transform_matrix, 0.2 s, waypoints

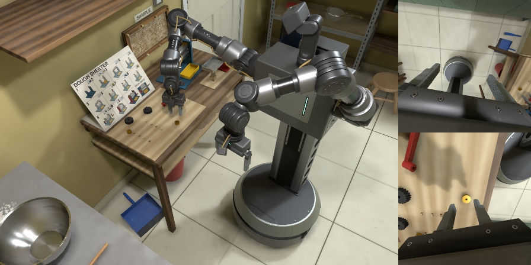R 315 -520 88, -1 -1 -100, -43 90 0, 42. L 528 7 328, 0 0 -100, 0 -100 0, 110. Base. Camera 1096 407 1213, -49 -48 -73, -66 75 -5
right matrix: -0.905 -0.426 -0.007 0.315 -0.426 0.905 -0.009 -0.520 0.010 -0.005 -1.000 0.088; gripper: 0.042
left matrix: 1.000 0.000 0.000 0.528 0.000 -1.000 0.001 0.007 0.000 -0.001 -1.000 0.328; gripper: 0.110
base: 0.000 0.000 0.000

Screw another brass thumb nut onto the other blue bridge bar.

right matrix: -0.892 -0.452 -0.001 0.318 -0.452 0.892 -0.005 -0.513 0.003 -0.004 -1.000 0.085
left matrix: 1.000 0.000 0.000 0.528 0.000 -1.000 0.000 0.007 0.000 0.000 -1.000 0.329
